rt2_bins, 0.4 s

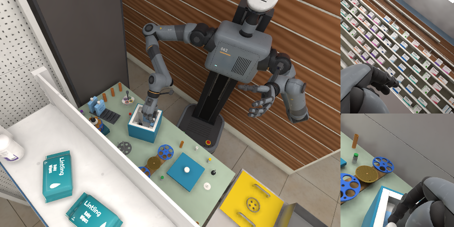R 501 -283 145, 0 16 -99, 100 -10 -2, 4, tips 17 31 124, 24 58 125, 6 45 63, -14 43 56. L 485 80 541, 49 -87 -1, -85 -48 -21, 96, tips 17 13 122, 29 -106 123, 6 -107 125, -18 -107 121. Camera 1035 -58 1049, -56 -14 -82, -40 91 12

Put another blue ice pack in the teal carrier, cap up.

0 128 128 114 128 128 128 255 128 128 128 128 128 128 128 128 128 128 128 128 128 128 128 128 128 128 0 128 128 128 128 128 128 128 128 128 128 128 128
